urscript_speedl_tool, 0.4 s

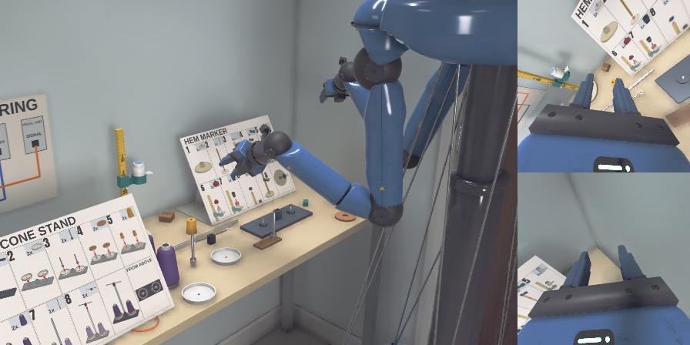R 265 484 2028, -16 57 81, 98 0 20, 52. L -79 580 1560, -60 51 62, 69 72 8, 37. Base. Camera 822, 0 36 93, 100 -1 0

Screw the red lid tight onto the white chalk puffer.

speedl(in_tool([0.000, 0.000, 0.000, 0.00, 0.00, 0.00]), a=5) # right
rq_move(115) # right
speedl(in_tool([0.165, 0.139, 0.047, -0.30, 0.37, 0.95]), a=5) # left
rq_move(154) # left
set_base([0.000, 0.000, 0.000])
